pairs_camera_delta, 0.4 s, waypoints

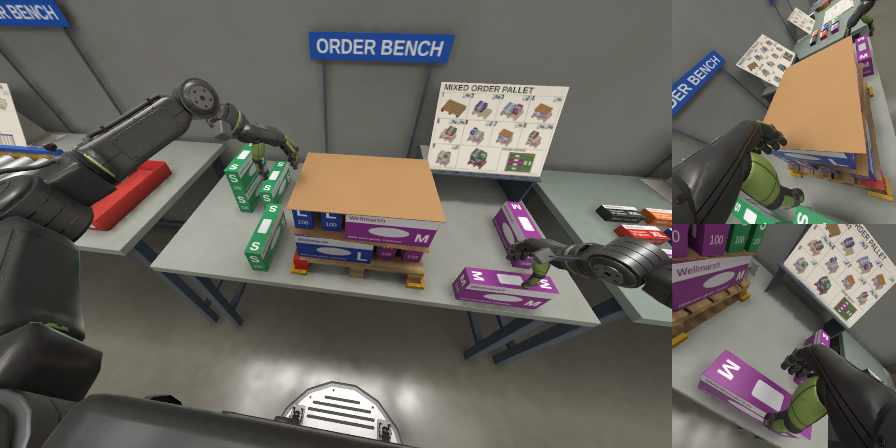R 474 118 579, 2 68 73, 13 -73 68, 68, tips 15 5 125, 21 88 125, 4 88 125, -13 89 122, -28 91 108. L -149 -144 590, 9 64 76, -87 43 -25, 68, tips 15 -5 125, 21 -88 125, 4 -88 125, -13 -89 122, -28 -90 109. Base. Camera 655, 0 -68 -73

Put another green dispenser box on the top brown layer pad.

R: position x=+0 y=+0 z=+0 thumb thumb_x=+0 thumb_y=+0 thumb_z=+0 index index_x=+0 index_y=+0 index_z=+0 middle middle_x=+0 middle_y=+0 middle_z=+0 ring ring_x=+0 ring_y=+0 ring_z=+0 little little_x=+0 little_y=+0 little_z=+0 | L: position x=-48 y=+14 z=+22 rotation rx=-1.2 ry=+10.8 rz=+18.1 grip=-1 thumb thumb_x=+0 thumb_y=+0 thumb_z=+0 index index_x=+0 index_y=+0 index_z=+0 middle middle_x=+0 middle_y=+0 middle_z=+0 ring ring_x=+0 ring_y=+0 ring_z=+0 little little_x=+0 little_y=+0 little_z=+0 | base forward=+0 left=+0 turn_left=+0.0
